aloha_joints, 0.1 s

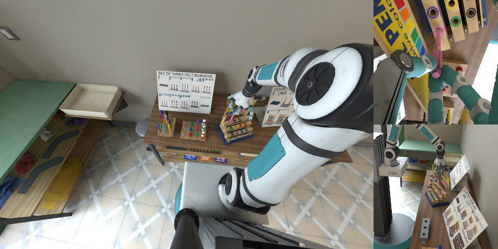R joints 9 9 121 5 48 -143, 496 -50 240, 4 6 -100, -65 76 1, 7, tips 0 -12 146, 89 -29 145, 7 10 146, -6 9 146, -91 -30 144. Torso joints 693. Base. Camera 9 194 844, 51 5 -86, 10 -99 0
[0.151, 0.160, 2.112, 0.083, 0.837, -2.489, 0.04, 0.000, -0.012, 0.146, 0.089, -0.029, 0.145, 0.007, 0.010, 0.146, -0.006, 0.009, 0.146, -0.091, -0.030, 0.144, 0.693, 0.000, 0.000, 0.000]

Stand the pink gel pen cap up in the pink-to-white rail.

[0.150, 0.171, 2.116, 0.084, 0.823, -2.490, 0.00, 0.000, -0.003, 0.140, 0.090, -0.029, 0.145, 0.000, 0.003, 0.141, -0.001, 0.002, 0.142, -0.091, -0.030, 0.145, 0.693, 0.000, 0.000, 0.000]
